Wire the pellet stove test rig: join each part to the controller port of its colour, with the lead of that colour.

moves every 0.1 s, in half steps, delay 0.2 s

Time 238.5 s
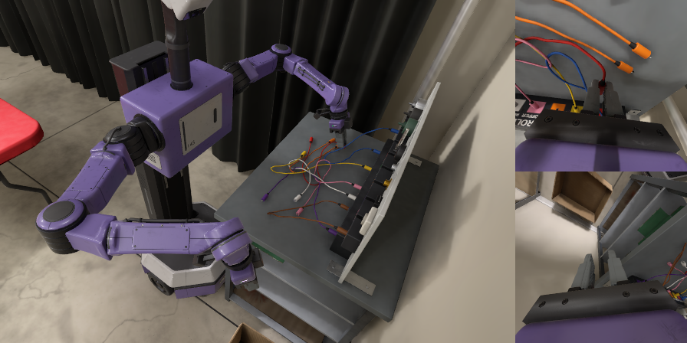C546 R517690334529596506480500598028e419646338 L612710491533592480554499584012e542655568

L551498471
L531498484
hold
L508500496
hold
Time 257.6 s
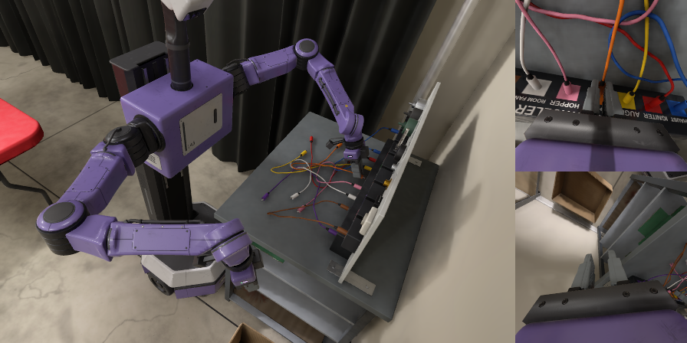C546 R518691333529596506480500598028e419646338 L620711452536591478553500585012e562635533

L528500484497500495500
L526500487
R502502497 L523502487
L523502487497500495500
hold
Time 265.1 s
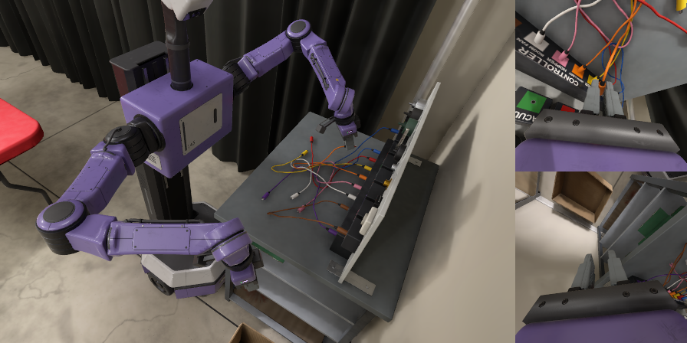C546 R518691334529596506480500598028e419646338 L603684459541591502495500600012e553620538

L470478344498582496500
L492492371497562498500
L511502409498540499500
L517508442
L518506468
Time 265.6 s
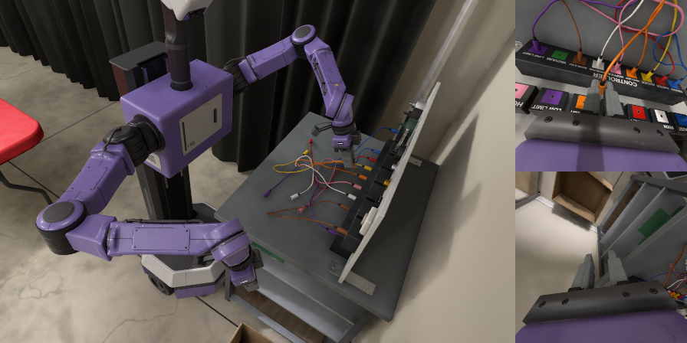C546 R517691333529596506480500598028e419646338 L596678430537591481547499588012e557618523

L512506484498504499500
hold
hold
hold
hold
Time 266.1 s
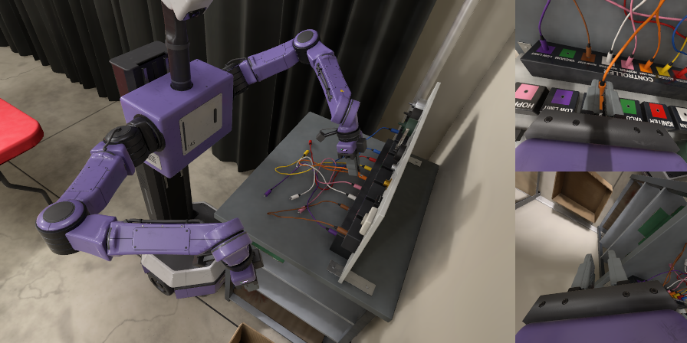C546 R517691334529596506480500598028e419646338 L599679424536590477553500585012e559620517

L517500488
L536502477499500502500e509516472
L546502470e511518463
L546502470e511520463
L540502475
L535500479498500499500
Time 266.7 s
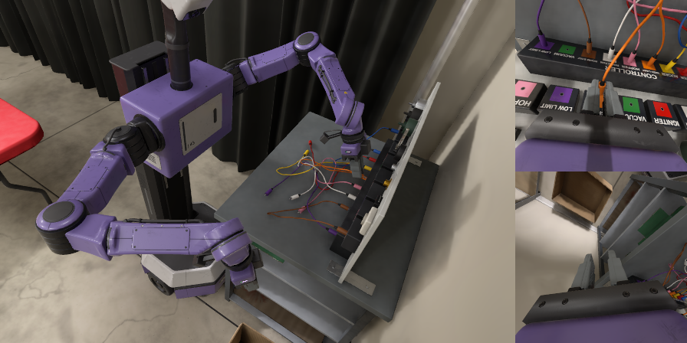C546 R517691334529596506480500598028e419646338 L603680421536591477553500585012e560621514

L529500482498500496500
L526498483
L525500484497500495500
L525500484
hold
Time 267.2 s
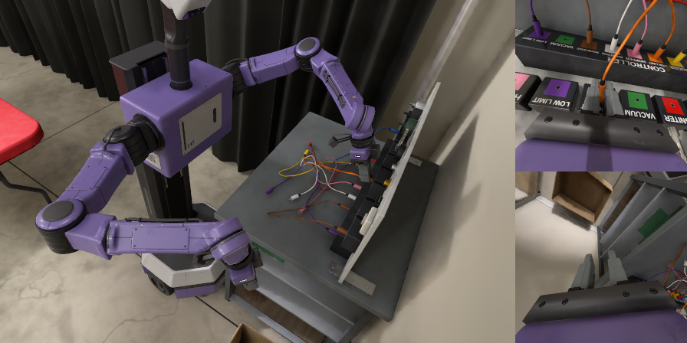C546 R517690334529596506480500598028e419646338 L608680418535591477553500585012e561623509

R504504495 L518500486
hold
hold
hold
L508498493497500495500
L497498500497500498500
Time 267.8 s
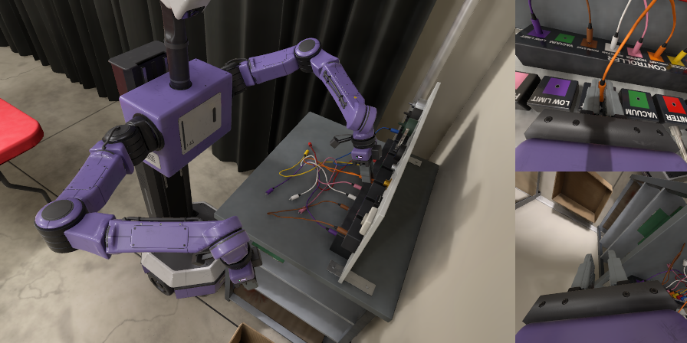C546 R517690334529595506480500598028e419646338 L609680418535591478553500585012e561624507

L494498501
L496498502
R500500500 L494498501498500499500
hold
hold
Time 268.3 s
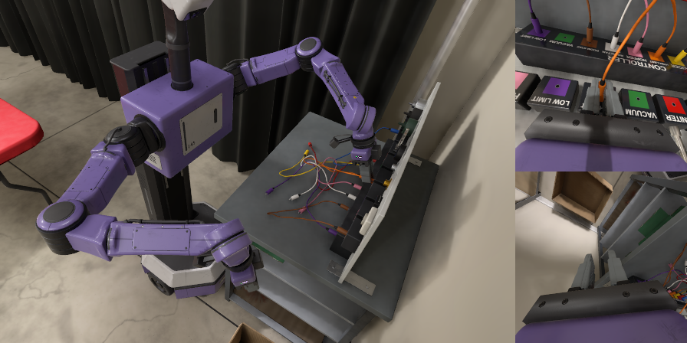C546 R518691333529596506480500598028e418646338 L609680418536590477553500585012e560623509

hold
L494498501500500500515
hold
hold
hold
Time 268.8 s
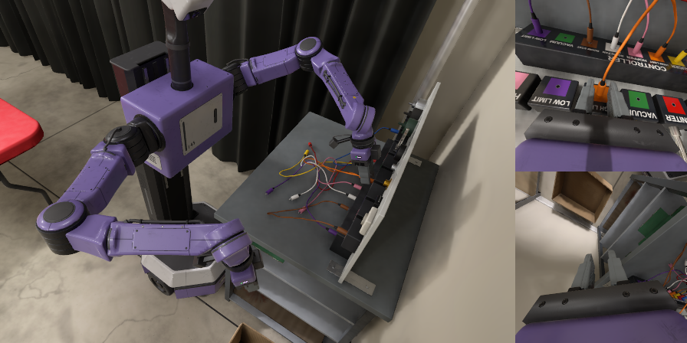C546 R518691333529596506480500598028e418646338 L608680418536590477553500585027e560623509

L492490507
L474472520503500502500e494486521
L445452544513496503500e484468530
L416434571526492505500e470448532
L395438601549480508500e454426513
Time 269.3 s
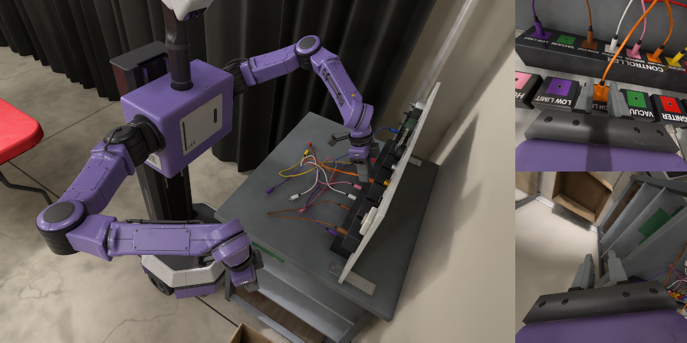C546 R518691333529596506480500598028e418646338 L606678419536591478553500585027e560622510

L383452632574464513500e436410478
L385478649590440518500e425406441
L396504655594410520500e419416408
R500500500 L414524641579384516500e428438397
L432536622559364509500e443460407
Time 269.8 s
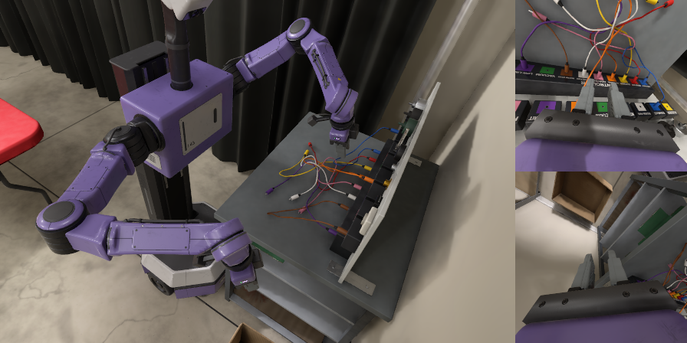C546 R517691334529596506480500598028e419646338 L587670440529594519536471588027e552609512

L448546602538354497500e460478431
L459550590523350487500e476488463
L470556586513350477500e485490496
L481560589507354465500e489484527
L491564602503366454500e482474552
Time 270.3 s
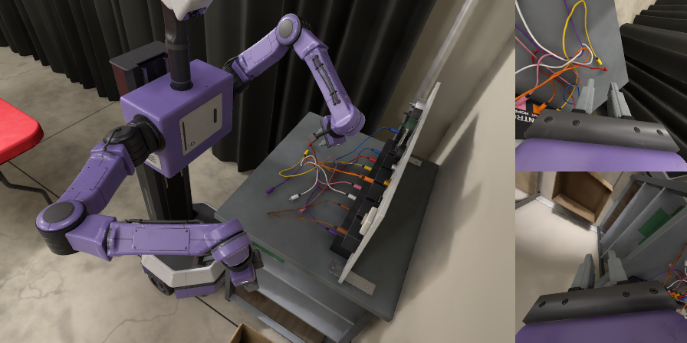C546 R517691333529596506480500598028e418646338 L575677462488582557462444573027e541600497

L503566622503380441500e467462568
L511570641502404433500e439450549
L520572653504428427500e415446502
L523572645506454431500e413454462
L522568624507474442500e428474436
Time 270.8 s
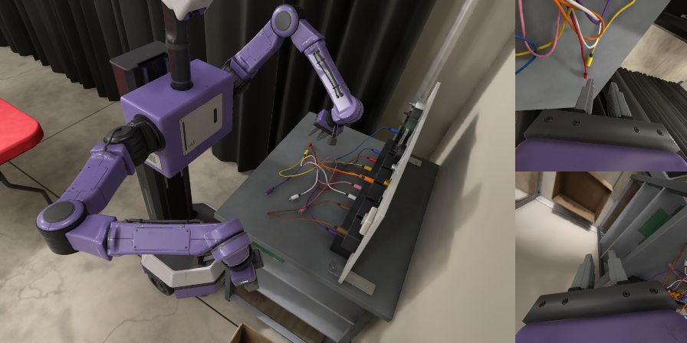C546 R518691334529596506480500598028e418646338 L574690483475588541407467515027e537595505

L519558592508490458500e455492434
L514548557505498474500
L509534530504502485500
L504522514
L501512506
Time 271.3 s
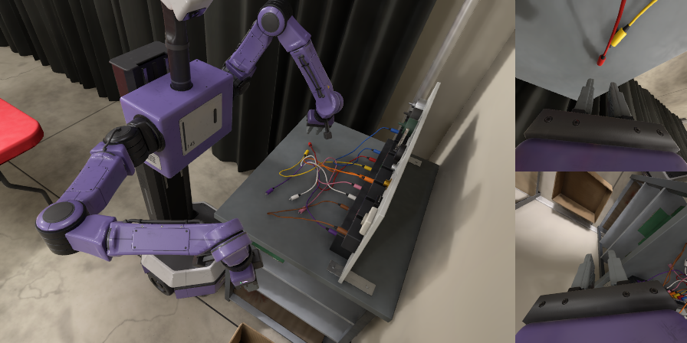C546 R517691333529596506480500598028e418646338 L578702503497591542400498498027e525590497

hold
hold
hold
hold
L502520491500506500500
L502542484501510498500
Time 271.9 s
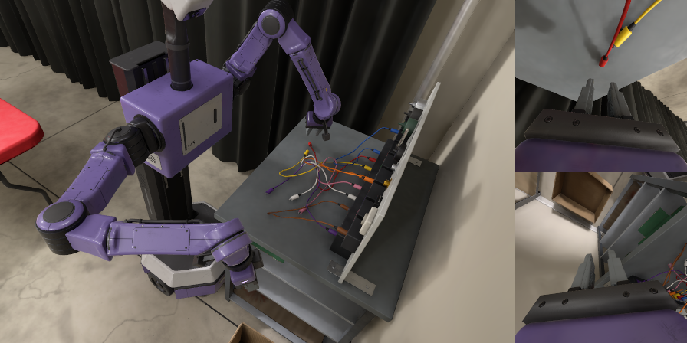C546 R517691334529596506480500598028e418646338 L578704504499591542400500499027e525591495

L503564477501514498500
L503574477501516498500
L502566481
L500552490e530526478
L500534497
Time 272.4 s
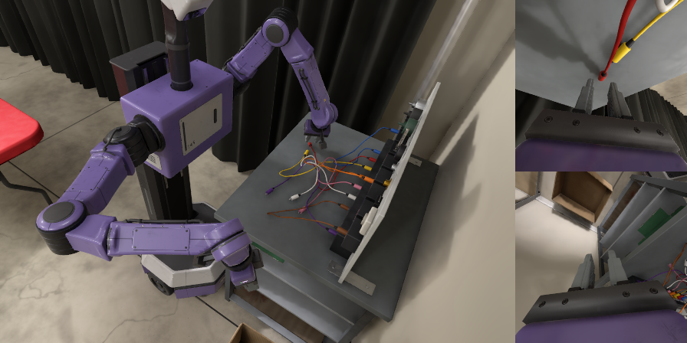C546 R517691333529596506480500598028e418646338 L579713501503590543400500506027e529595490

L498520499
hold
hold
hold
L500500500500500500473
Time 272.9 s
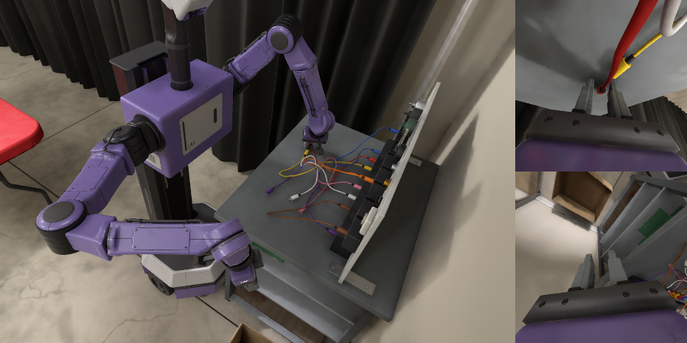C546 R517691334529596506480500598028e418646338 L579719500504590543400500508027e533598486

hold
hold
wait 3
L499478502
L500454500
L500424500
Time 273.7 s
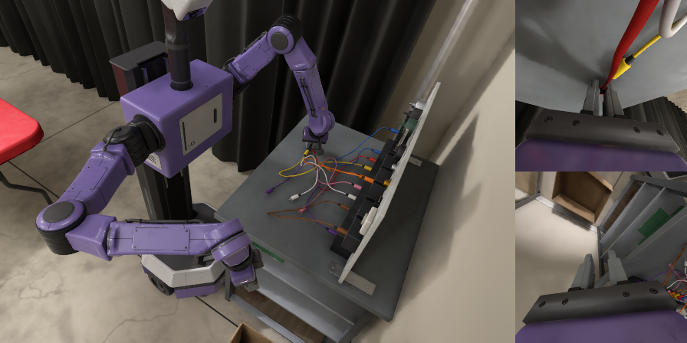C546 R517691334529596506480500598028e418646338 L579719500504590543400500508012e533598486

L500408500
L500412500e451460540
L499426502
L500448500
L500466500
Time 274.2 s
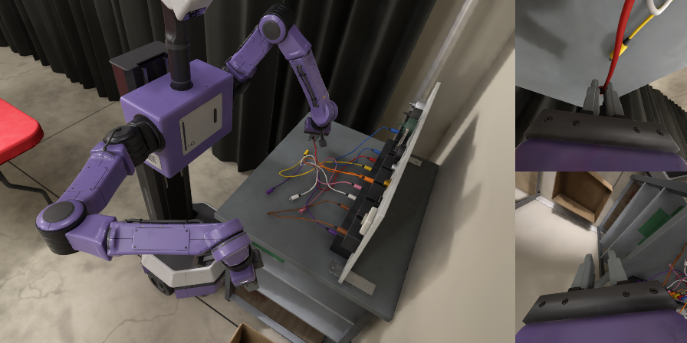C546 R517691334529596506480500598028e418646338 L579707500504590542400501508012e525592491

L500480500
L500488500
hold
hold
hold
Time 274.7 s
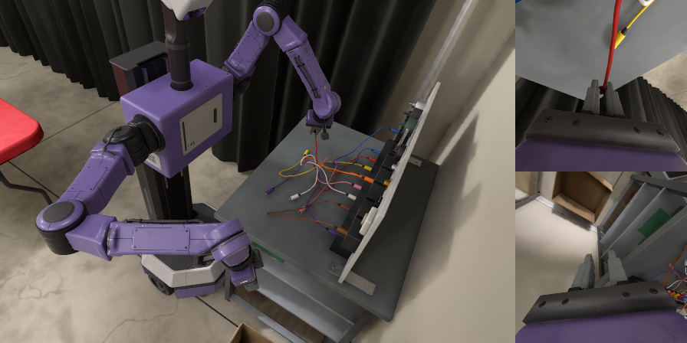C546 R517691334529596506480500598028e418646338 L578700500504590543400500508012e521589495

hold
L512494491506518502500
L526490483512540501500
L549484467520570500500e498506480
L570484453525594497500e496506476
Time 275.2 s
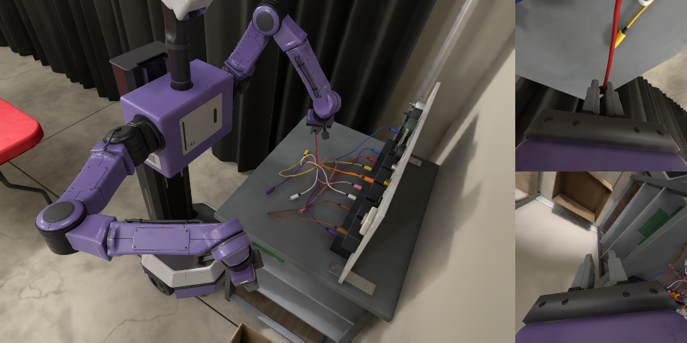C546 R517691334529596506480500598028e418646338 L579699500504590543400500509012e521589494

L589486435525614494500e496506479
L602490422521626489500e498506483
L611494407516636487500e505504494
L610494399510638485500e509502502
L593490405504624485500e507500508
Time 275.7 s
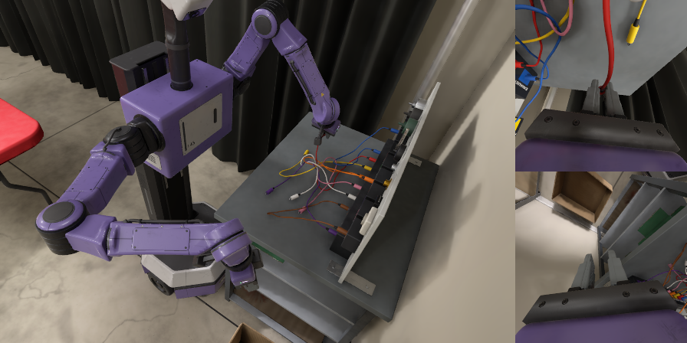C546 R517691333529596506480500598028e418646338 L592697491532583545422496562012e521590491

L570482418500604487500e498496506
L552476431497588488500e487496497
L540470440497580488500e491494508
L531464445496574486500e510490559
L524456450494570485500e532490617
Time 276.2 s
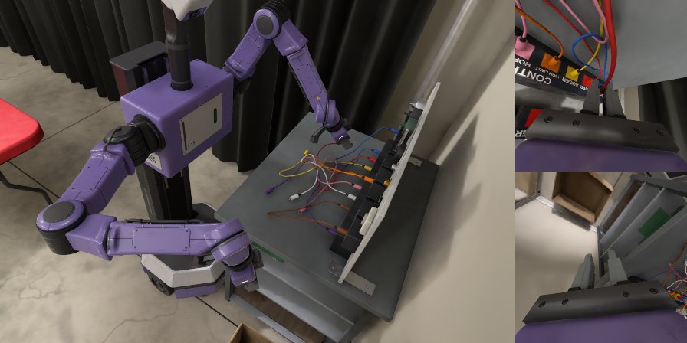C546 R518691334529596506480500598028e418646338 L609694475562577510487497599012e522590491

L520448452492566484500
L524444450490562480500
L531446445490558480500
L535456449491548483500
L535472459494534488500
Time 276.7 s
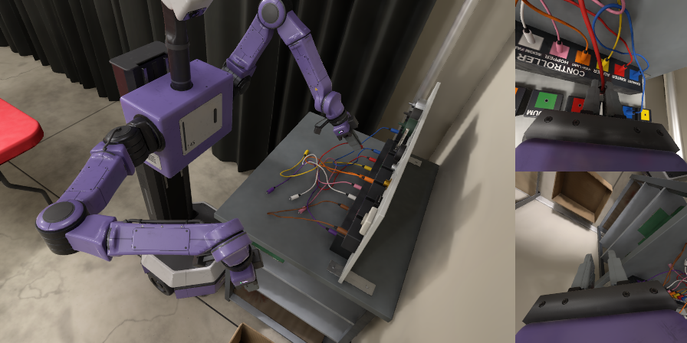C546 R517691334529596506480500598028e418646338 L614686465567571477533500595012e526589509

L527488473495518493500
L517496485
L509500492
hold
hold
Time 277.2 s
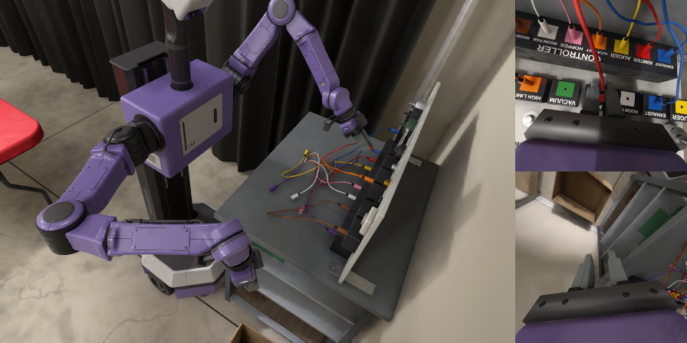C546 R517691334529596506480500598028e418646338 L620681457565564460552500585012e534594522

hold
hold
L517498491500502500500
L535498482
L545498475
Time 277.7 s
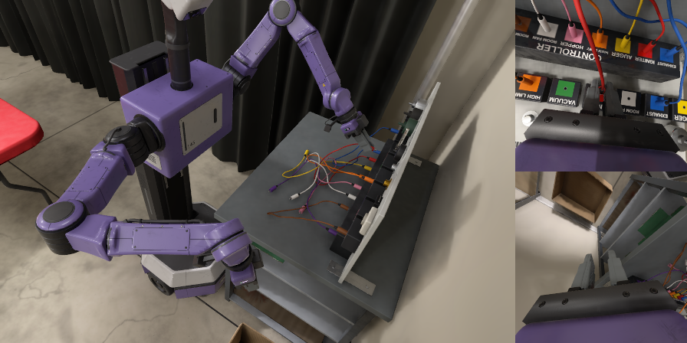C546 R517691334529596506480500598028e418646338 L620681457565564459553500585012e534594523

L547498473501500498500
L536498477
L526498483
L516498490
L511498493
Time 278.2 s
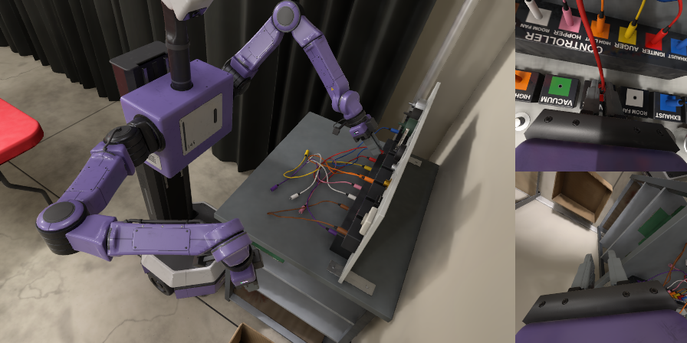C546 R518691333529596506480500598028e418646338 L628681452565564459553500585012e537595515

hold
hold
hold
L509500495498500496500
L516500492
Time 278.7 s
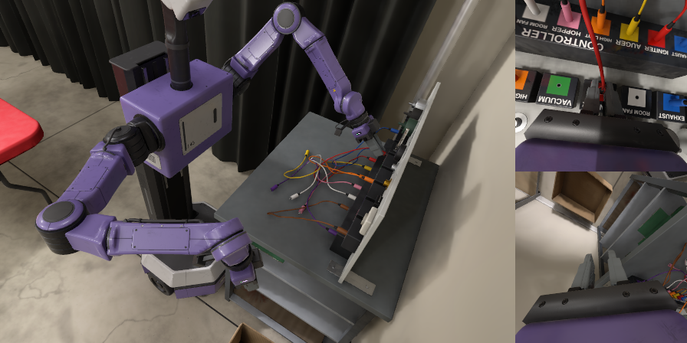C546 R517691334529596506480500598028e418646338 L629681452565564459553500585012e538596512

L517500491497500495500
L517500491
hold
hold
hold
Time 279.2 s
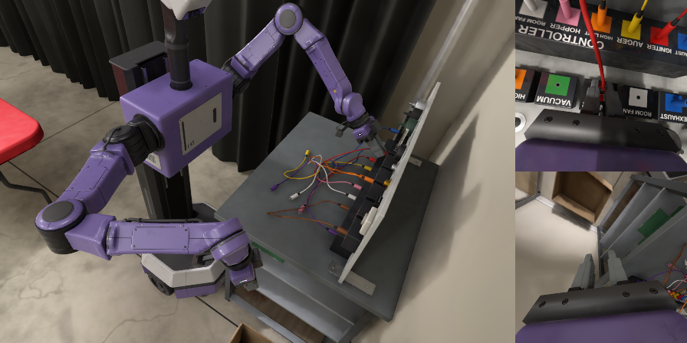C546 R517690334529596506480500598028e418646338 L630681451566563459553500585012e540597514

hold
L513500493
L516500490
L519500489
hold
hold
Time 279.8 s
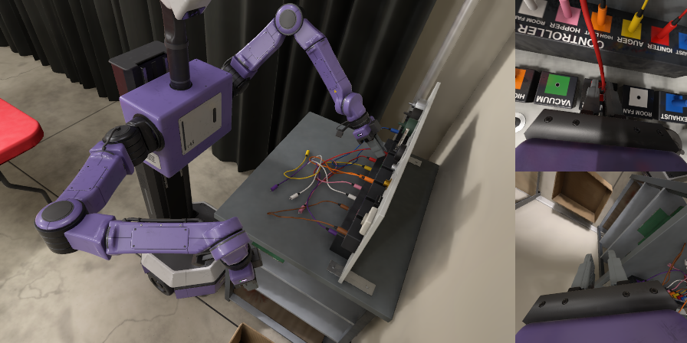C546 R517690334529596506480500598028e418646338 L630681451566563459553500585012e540598514

hold
L508500496500500500500
L499498502502500501500
L496498502
L496498502502500501500
L496498502
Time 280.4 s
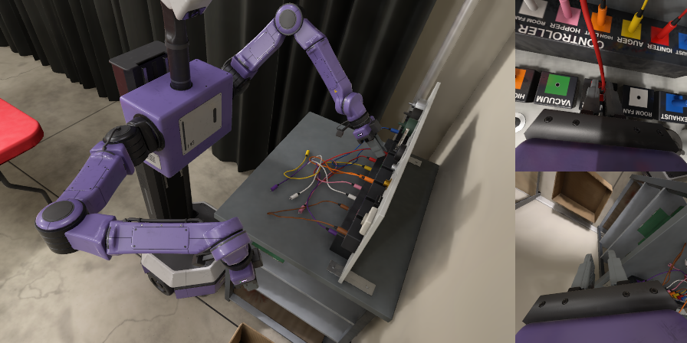C546 R517690334529596506480500598028e418646338 L630681451566563459553500585012e540597514

hold
hold
hold
L497498500500500500515
hold
hold
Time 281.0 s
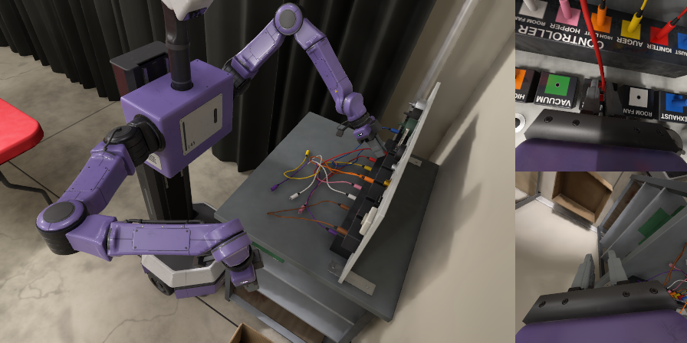C546 R518691333529596506480500598028e418646338 L630681451566563459553500585012e539597513

hold
L491490505
L474472513500502503500
L448448508501514508500e425454472
L422422492504532518500e398444442
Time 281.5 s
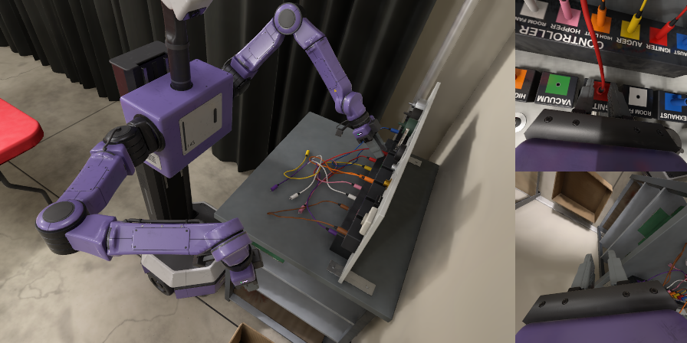C546 R517691334529596506480500598028e418646338 L630681451566564459553500585027e539596513

L403422454506556528500e404456422
L394440411509578537500e440480405
L384472383509592537500e476504405
L373500374503596528500e498514422
L358520383496592518500e508512463
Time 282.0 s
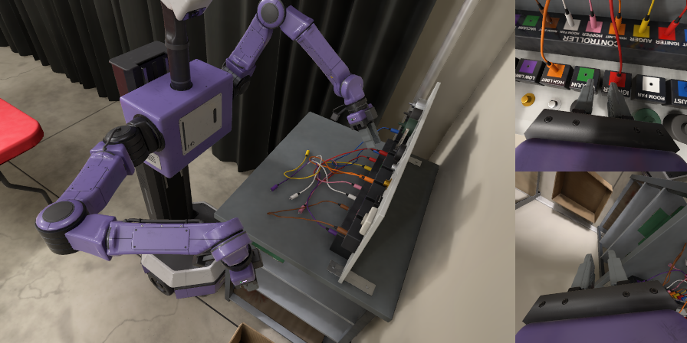C546 R517691334529596506480500598028e418646338 L617669447548571448571505571027e524588504

L342530401488586509500e512504504
L331536420484578500500e515500532
L326540439484574498500e515498545
L324546458485568496500e513498546
L323552475492568494500e509498537
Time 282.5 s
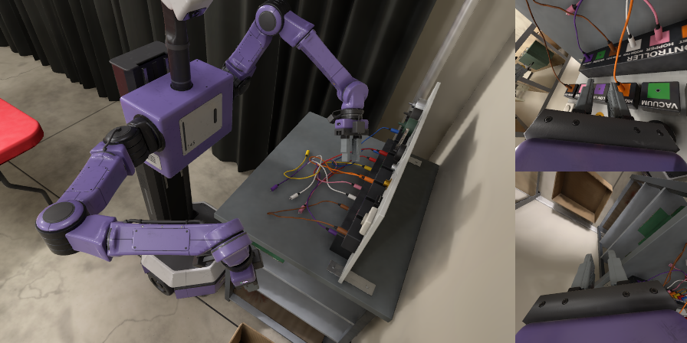C546 R517691333529596506480500598028e418646338 L590671426503574432597515521027e524590497

L325562499502566491500e497494523
L331572524516566487500e480490502
L345584548527564478500e461486482
R500500500 L364596569538562468500e443484465
L393598574539554467500e443488455
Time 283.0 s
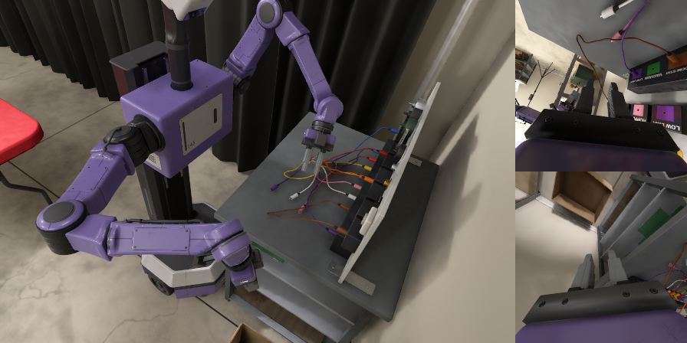C546 R517691334529596506480500598028e418646338 L558682422477572434597511478027e524589503

L426594564533542468500e457496454
L457578548524528476500
L478558528514516486500
L489538517508508493500
L494524508
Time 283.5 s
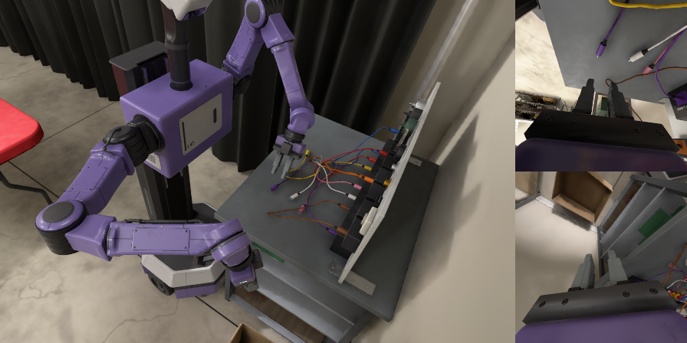C546 R517691333529596506480500598028e419646338 L538699434475588460586501449027e516587496

L498512503501502498500
hold
hold
hold
L505522507
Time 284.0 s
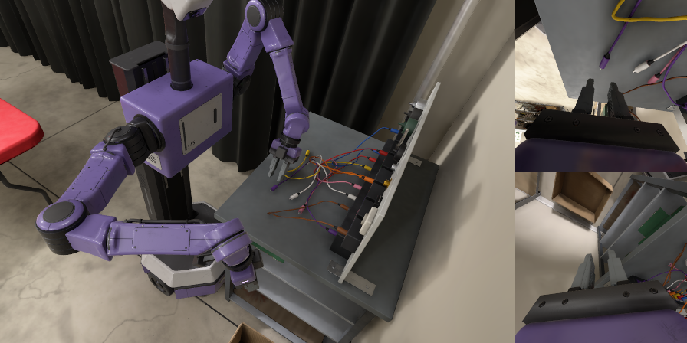C546 R517691333529596506480500598028e419646338 L537704436477590464584500445027e516588494

L510542510
L513566513
L514574514e574536487
L510566510e567536489
L507552508e552530492
L502534504501500498500e534520496
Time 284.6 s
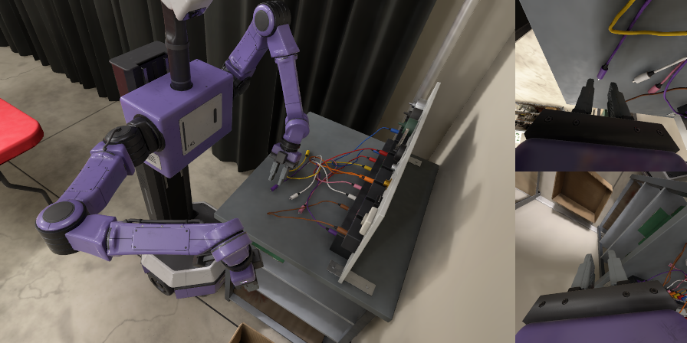C546 R518691333529596506480500598028e418646338 L539713437476590464584500445027e527592491

L500520503
hold
L500504500
hold
L500500500500500500473
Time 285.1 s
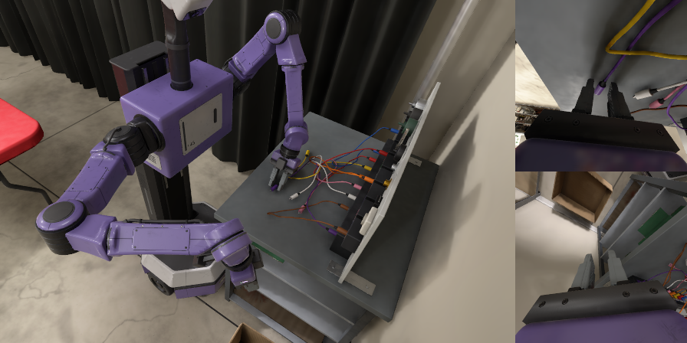C546 R517691333529596506480500598028e418646338 L539719438477591465584500445027e531595491

hold
hold
hold
hold
hold
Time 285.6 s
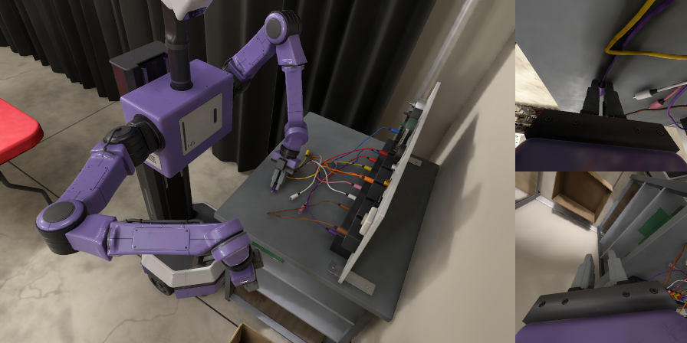C546 R517691333529596506480500598028e419646338 L539719438477591465584500445012e531595491

L500474497500498500500
L500446490497494500500
L506410469487482500500
L512392446477466500500e444458558
L523398422467442500500
L535420408461422497500
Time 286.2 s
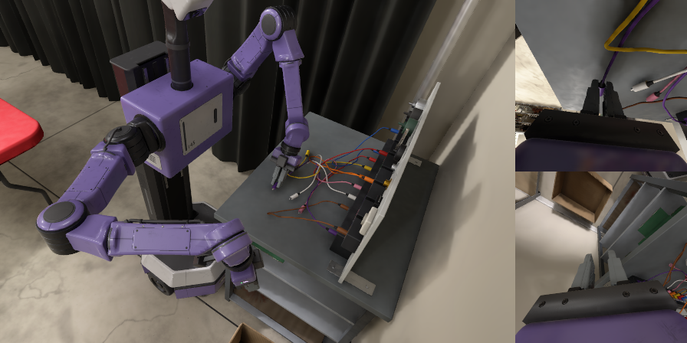C546 R518691333529596506480500598028e419646338 L540711436479590461586498449012e523590494

L546434409462406500500
L559434425470390502500e598540605
L573424446479380507500e569532580
L586412466489376511500e531516545
L600406477496378515500e510506510
